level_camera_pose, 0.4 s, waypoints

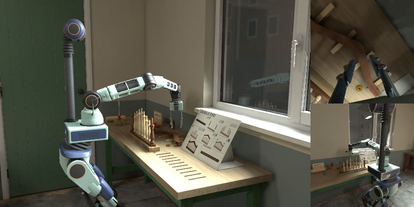R 157 481 2100, 3 100 7, 100 -2 -5, 50. Base. Camera 592, 0 15 99, 100 0 0
R539620775503600507600498495050 B500500500

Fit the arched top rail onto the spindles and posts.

R539626775500600500600500499050
